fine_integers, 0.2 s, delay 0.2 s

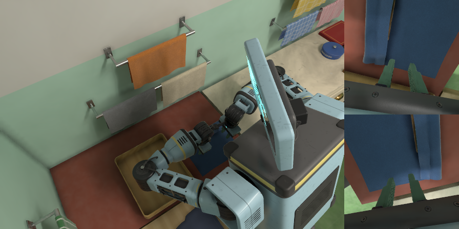R 333 -79 72, 8 -1 -100, 99 -10 8, 29. L 355 96 71, 8 0 -100, -99 8 -8, 30. Base. Camera -16 511 1220, 45 -32 -83, -61 -79 -3
33288,-7910,7201,22802,20699,790,2939,35500,9563,7102,-20856,22707,-860,2979,0,0,0

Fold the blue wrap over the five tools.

31315,-7644,5980,22920,20803,593,3094,33349,9742,5942,-20951,22826,-567,2979,-1,-1,4
